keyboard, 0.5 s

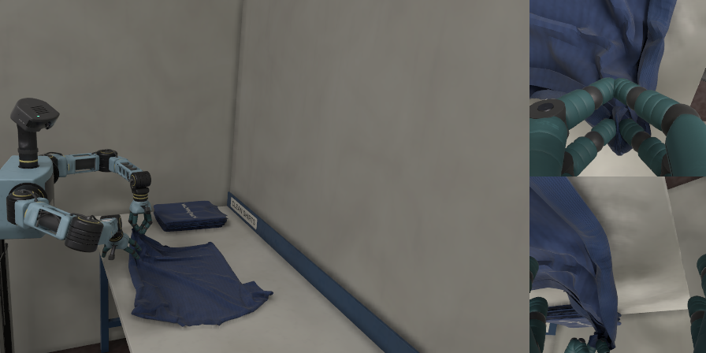R -500 845 1705, -1 79 62, -100 0 -2, 112, tips 18 -66 131, 19 66 131, -19 66 131, -19 -67 131. L -460 801 1842, 0 100 0, -83 0 -56, 0, tips 19 2 131, 19 -7 132, -19 -8 133, -19 8 133. Base. Camera 1750, 2 27 96, 100 -9 0

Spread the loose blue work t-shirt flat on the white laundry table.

L> a12 r1 s3 e17
